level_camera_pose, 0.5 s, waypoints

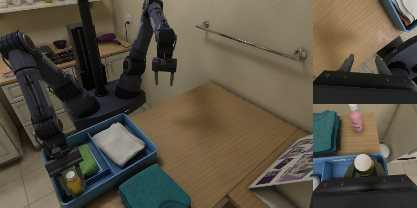R -279 649 375, 38 77 -51, -80 0 -60, 43. L 36 510 838, 0 100 0, -99 0 15, 60. Base. Camera 733, 0 61 79, 100 0 0
R430662344538577449420500440043 L509628459500600500401500515060 B500500500

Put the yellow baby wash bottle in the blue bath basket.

R430666344538577449420500440038 L509628460
